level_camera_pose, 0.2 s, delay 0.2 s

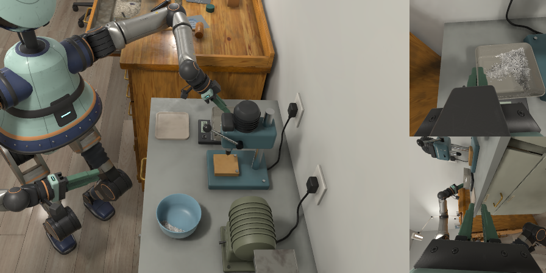R -274 1019 731, 80 22 56, -17 98 -13, 16. L 149 1020 1048, 64 77 0, 5 -5 -100, 3. Camera 1075, 5 74 67, 100 -7 0
R431755433580522556483598487016 L537755512564577500505495400003

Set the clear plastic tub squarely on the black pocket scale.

L537752512564577500505496400000
